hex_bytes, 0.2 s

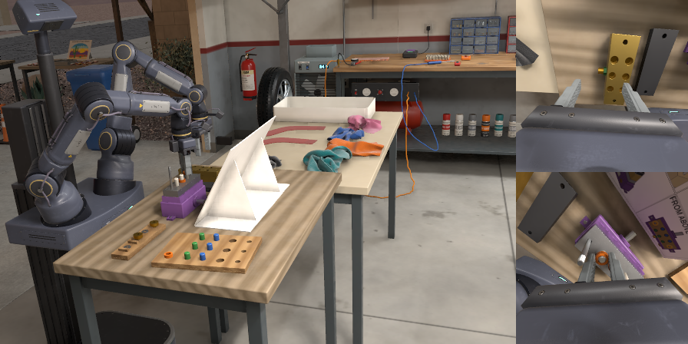R -290 597 1786, 0 100 0, 53 0 -84, 23. L -259 611 2071, 0 100 0, -37 0 -93, 74. Base. Camera 723, -2 33 94, 100 6 0

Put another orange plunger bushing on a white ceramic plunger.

7FB800837800800800FFF80080080080080080053F800800800
